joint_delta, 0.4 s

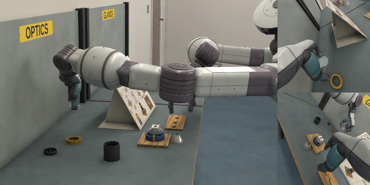R joints 126 24 -82 130 59 -84 63, 546 137 115, 7 -6 -100, 75 67 1, 45, tips 21 13 154, 21 103 155, 9 54 92. L joints 128 42 -85 56 116 -73 -54, 946 318 126, 1 0 -100, -43 90 0, 27, tips 25 -26 133, 25 -91 134, 9 -56 79. Torso joints 278. Base. Camera 149 1928 600, 30 -93 -22, -95 -31 1

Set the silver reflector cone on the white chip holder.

R527445454514451490411501t500500500i500501500m500500500 L514624511640478504582485t501496499i501505499m500500500 T501 B500500500
